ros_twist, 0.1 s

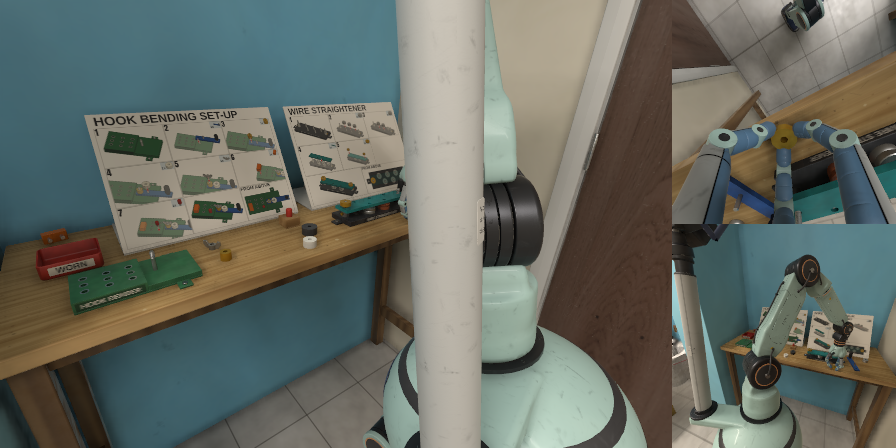R 233 -359 16, 1 -1 -100, 95 31 0, 23, tips 0 -19 146, 17 10 146, -17 10 146. Base. Camera -162 439 364, 59 -70 -41, -76 -65 2

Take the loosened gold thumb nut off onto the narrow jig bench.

twist: {linear: {x: 0.000, y: 0.000, z: 0.000}, angular: {x: 0.00, y: 0.00, z: 0.00}}
gripper: {position: 0.009}
thumb: {thumb_x: 0.000, thumb_y: -0.097, thumb_z: 0.045}
index: {index_x: 0.108, index_y: 0.069, index_z: 0.058}
middle: {middle_x: -0.112, middle_y: 0.064, middle_z: 0.059}
cmd_vel: {linear: {x: 0.000, y: 0.000}, angular: {z: 0.00}}
